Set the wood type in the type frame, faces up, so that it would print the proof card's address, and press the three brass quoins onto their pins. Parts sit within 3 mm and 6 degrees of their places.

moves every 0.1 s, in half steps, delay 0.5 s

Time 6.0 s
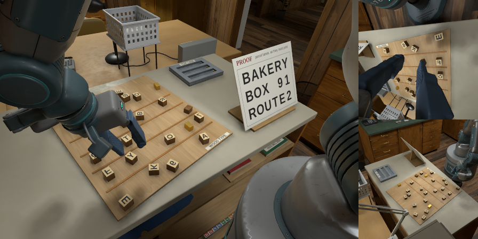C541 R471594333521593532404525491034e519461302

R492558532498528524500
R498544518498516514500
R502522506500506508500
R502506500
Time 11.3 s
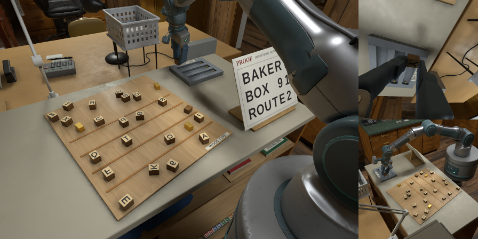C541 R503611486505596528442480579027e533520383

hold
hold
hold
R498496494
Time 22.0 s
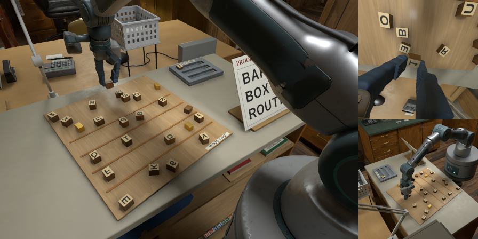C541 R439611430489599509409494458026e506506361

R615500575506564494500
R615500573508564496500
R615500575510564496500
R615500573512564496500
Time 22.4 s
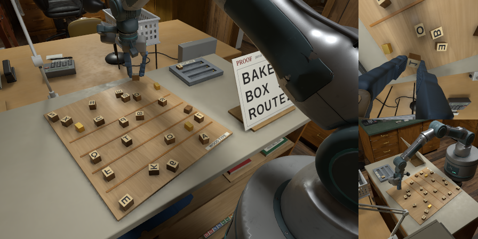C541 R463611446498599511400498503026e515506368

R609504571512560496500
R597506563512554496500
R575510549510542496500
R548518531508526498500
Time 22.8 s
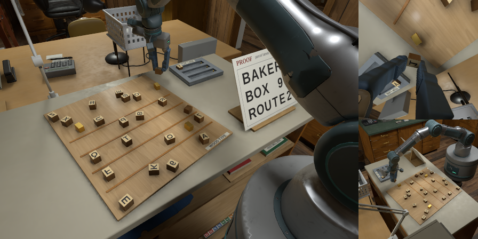C541 R486611461507599514411499546026e524509375

R524518512504512498500
hold
R502498498
hold
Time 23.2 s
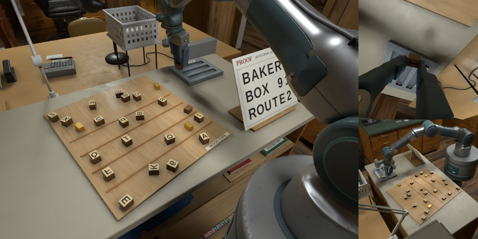C541 R507613475515597517437497577026e532516382

hold
hold
hold
hold
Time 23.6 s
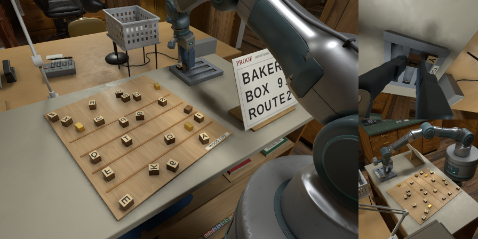C541 R512616478517597517444495582026e533518383

R498496496
R496496494
hold
hold
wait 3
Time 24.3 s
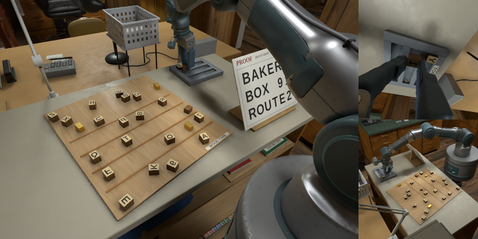C541 R512616478517597517443495582026e532518383

hold
R502506496502500502500
R504514496
R504520496502500502500
R500518496
R498518496
R498514496
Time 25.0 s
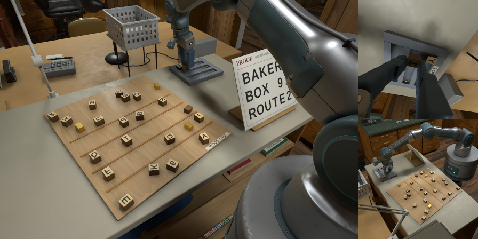C541 R512616478517597518443495582026e532518383

R498510494
R496500494
R496496494
hold
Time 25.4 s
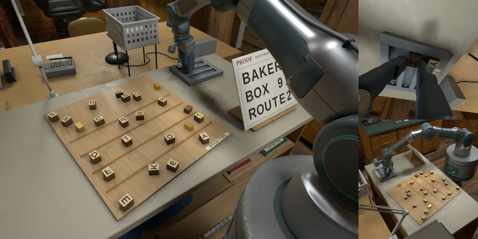C541 R512620478516597518443494582026e533520383

hold
R498498496500500500510
R498498496500500500507
hold
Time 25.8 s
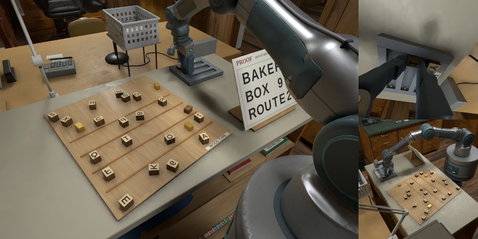C541 R511622478516597519443494582026e532520383

R502496496
R502484496
R502462498
R486450486498488498500
R462458466494468496500
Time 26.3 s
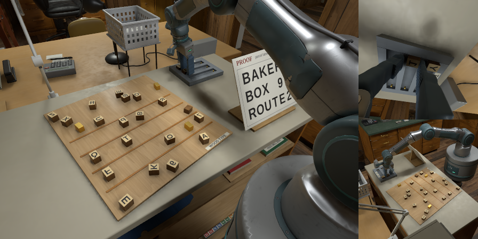C541 R511622478516597519443494582033e532520383

R435476441490444494500
R417484429486428492500
R409486423484420490500
R407488421484418490500
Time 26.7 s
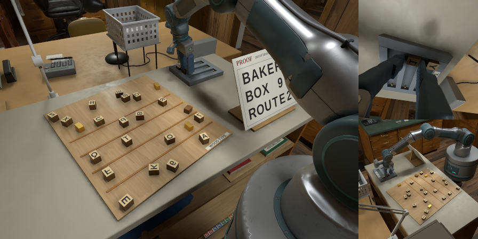C541 R511618478516597518443494582033e532517382

R409490421486418492500
R409494419486418494500
R409494421486418494500
R409496421486418494500
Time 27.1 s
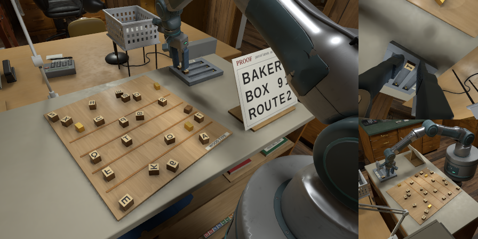C541 R497613467514598517415503553033e525509376

R409496423488418494500
R409496421488416496500
R409498421490416496500
R409498423490416496500
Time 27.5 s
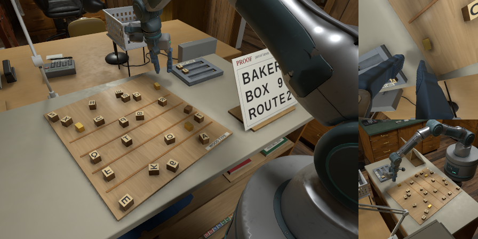C541 R478612451511598515401511497033e517505368

R409500423490418498500
R409500423492418498500
R411502423492416498500
R409502421494416498500
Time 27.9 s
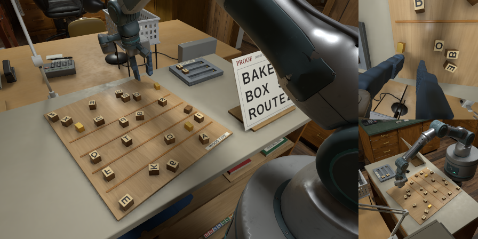C541 R460612436507599512420513441033e508504361

R411504423494416500500
R409504421494416500500
R411504423494416500500
R409508423496416502500
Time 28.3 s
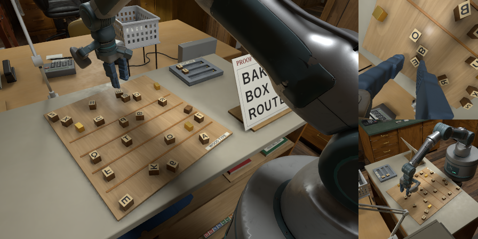C541 R441612421504599510466510407033e500506354

R413508427498420502500
R423510433498428502500
R437510445498442502500
R452510459498456502500
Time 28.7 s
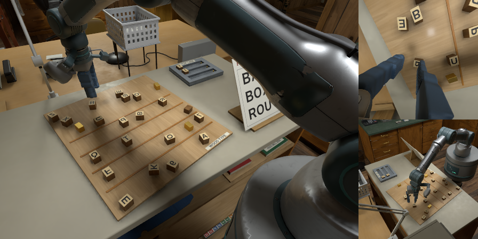C541 R422614406501600507525506403033e491512348

R472506474500472502500
R490500488500486502500
hold
R504496500
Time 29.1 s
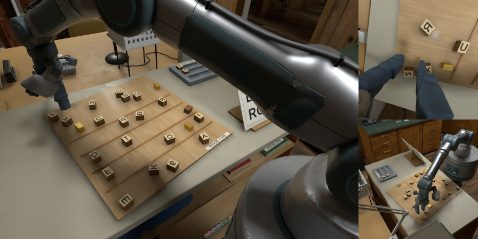C541 R404616392497600504571505430033e483521342

hold
hold
hold
hold
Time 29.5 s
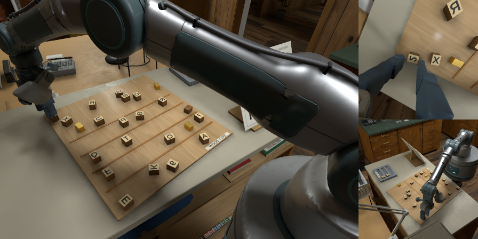C541 R399618387496600503582505443033e481524340

R506496502
R508496502
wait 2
R504498500
hold
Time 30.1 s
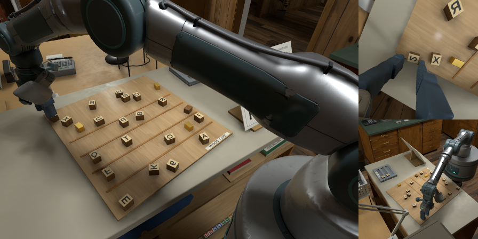C541 R399618387496600503582505443033e481524340

hold
hold
hold
hold
R504508500
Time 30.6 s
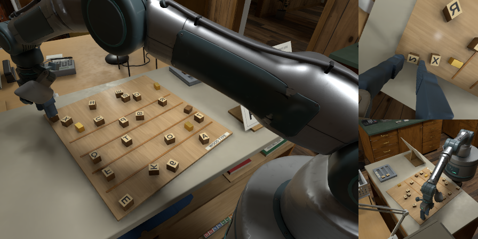C541 R399618387496600503582505443033e482524340

R504520500
R504528500
R502524500
R502516500
R502510500
R502502502
hold
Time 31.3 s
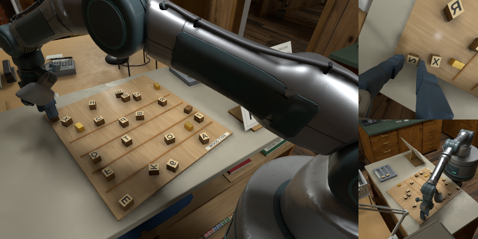C541 R399621388496600503582505443033e481526341

hold
R504498498
hold
hold
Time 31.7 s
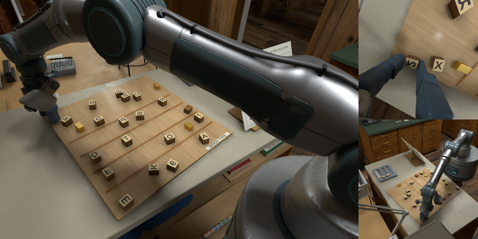C541 R399624388496600503582505443033e481528341

R504496500500502500485
hold
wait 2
R504492498
R504472498
